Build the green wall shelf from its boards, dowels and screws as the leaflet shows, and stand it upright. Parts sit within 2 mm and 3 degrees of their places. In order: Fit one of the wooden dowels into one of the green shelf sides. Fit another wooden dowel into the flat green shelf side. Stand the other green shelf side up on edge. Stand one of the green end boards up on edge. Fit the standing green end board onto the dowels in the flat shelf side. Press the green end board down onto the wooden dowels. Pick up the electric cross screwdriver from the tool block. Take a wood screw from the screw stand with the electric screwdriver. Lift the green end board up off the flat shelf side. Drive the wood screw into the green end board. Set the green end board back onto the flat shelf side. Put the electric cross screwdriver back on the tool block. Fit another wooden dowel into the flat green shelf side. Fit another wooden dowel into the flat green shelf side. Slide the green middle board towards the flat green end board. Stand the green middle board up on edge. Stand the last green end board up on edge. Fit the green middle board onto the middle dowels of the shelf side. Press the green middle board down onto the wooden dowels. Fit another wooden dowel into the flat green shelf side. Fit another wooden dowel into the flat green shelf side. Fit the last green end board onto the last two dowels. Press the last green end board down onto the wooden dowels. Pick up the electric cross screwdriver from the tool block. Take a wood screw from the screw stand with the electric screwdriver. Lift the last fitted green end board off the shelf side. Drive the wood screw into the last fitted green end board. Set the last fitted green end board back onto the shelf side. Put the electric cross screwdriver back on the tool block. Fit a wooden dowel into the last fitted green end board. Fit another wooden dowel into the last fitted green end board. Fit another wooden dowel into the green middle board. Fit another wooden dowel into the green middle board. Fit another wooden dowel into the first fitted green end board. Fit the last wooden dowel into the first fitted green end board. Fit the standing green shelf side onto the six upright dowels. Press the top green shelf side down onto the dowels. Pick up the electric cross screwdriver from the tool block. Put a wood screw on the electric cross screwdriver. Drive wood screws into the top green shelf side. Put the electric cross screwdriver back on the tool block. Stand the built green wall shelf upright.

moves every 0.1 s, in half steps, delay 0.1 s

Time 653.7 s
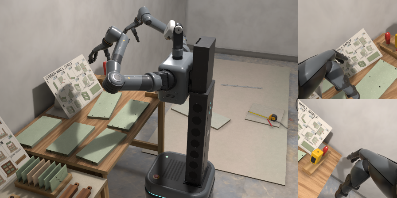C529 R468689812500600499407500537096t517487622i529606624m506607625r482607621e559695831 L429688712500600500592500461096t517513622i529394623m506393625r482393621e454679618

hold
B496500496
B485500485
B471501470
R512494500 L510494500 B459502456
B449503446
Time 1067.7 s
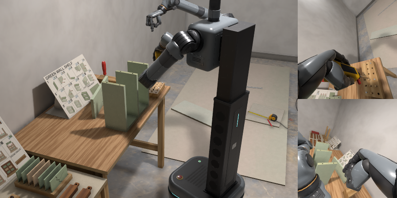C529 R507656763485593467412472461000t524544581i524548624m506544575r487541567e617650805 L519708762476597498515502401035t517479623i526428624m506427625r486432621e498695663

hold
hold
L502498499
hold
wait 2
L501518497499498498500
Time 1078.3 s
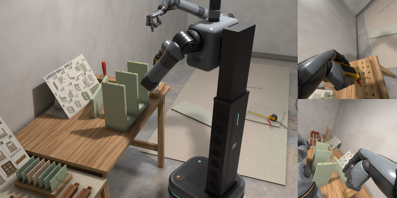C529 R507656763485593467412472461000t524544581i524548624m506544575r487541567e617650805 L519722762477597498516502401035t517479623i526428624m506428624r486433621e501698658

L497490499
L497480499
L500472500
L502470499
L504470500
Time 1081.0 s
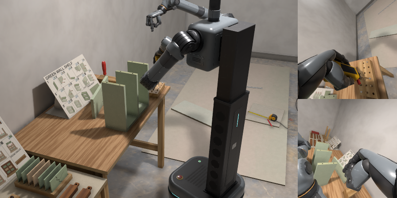C529 R507656763485593467412472461000t524544581i524548624m506544575r487541567e617650805 L520718762478598497518501402035t516479623i526428624m506427625r486432621e500698660

L499510498504498505500
L499508498
L502508499
L502508499
L500508500
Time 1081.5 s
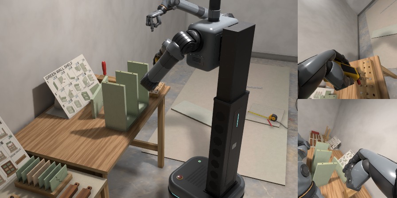C529 R507656763485593467412472461000t524544581i524548624m506544575r487541567e617650805 L519721762476597498518503402035t516479623i526428624m506427625r486432621e501698658

L500506500
L500506500
L500508500
hold
hold
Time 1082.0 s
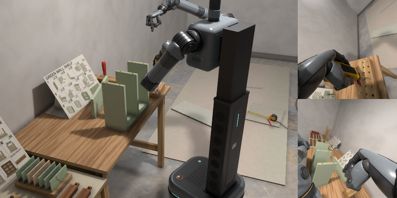C529 R507656763485593467412472461000t524544581i524548624m506544575r487541567e617650805 L519723762476597498518503402035t516479623i526428624m506427625r486432621e501699658

hold
L502486499
L502476499
L500472500
L500472500
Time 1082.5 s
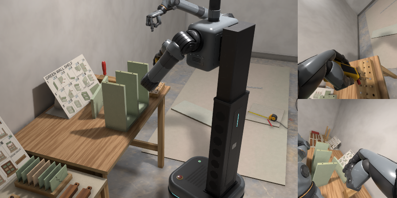C529 R507656763485593467412472461000t524544581i524548624m506544575r487541567e617650805 L519720762476597498518503402035t516479623i526428624m506427625r486432621e501698658

L502472499
L502472499
L500470500
L501468502t509445469r500508498
L502462499
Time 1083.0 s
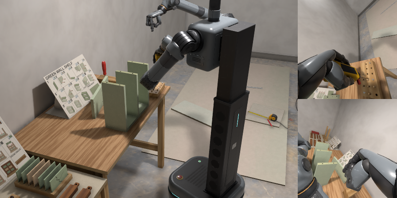C529 R507656763485593467412472461000t524544581i524548624m506544575r487541567e617650805 L519713762476597499518503402035t516479623i526428624m506427625r486432621e500697661

L502460499
L500474500
L500490500
hold
hold
L502514499
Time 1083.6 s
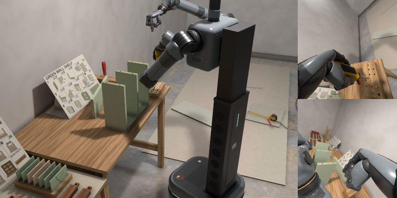C529 R507656763485593467412472461000t524544581i524548624m506544575r487541567e617650805 L519707762476597498518503402035t517479623i526428624m506427625r486432621e499696663

L504530500497500499500e499502492
L504538498
L502536499497500499500
L502534499
L502526499499500498500
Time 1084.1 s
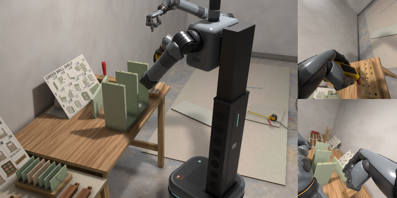C529 R507656763485593467412472461000t524544581i524548624m506544575r487541567e617650805 L520716762477597496518501402035t517479623i526428624m506427625r486432621e500698661

L502518499
L502514499
hold
hold
hold
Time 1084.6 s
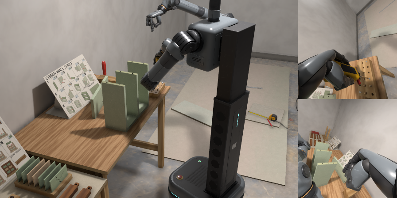C529 R507656763485593467412472461000t524544581i524548624m506544575r487541567e617650805 L520720762478597496518500402035t517479623i526428624m506427625r486432621e501698660

L500498500
hold
L499502498
L499504498
L499506498
L500508500
L500508500
